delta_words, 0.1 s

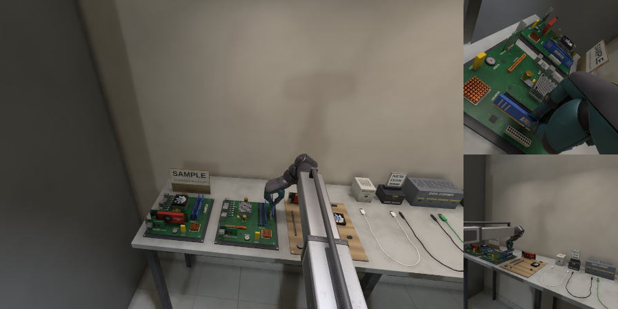R 179 691 725, 1 100 0, -99 1 11, 0, tips 15 42 120, 23 53 121, 6 53 122, -8 29 64, -16 31 56. Base. Camera 782, 0 52 85, 100 0 0

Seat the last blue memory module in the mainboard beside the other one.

R left 34 down 11 away 9 tipaway 0t510547458i493471483m497472479r500500500l500500501 B500500500
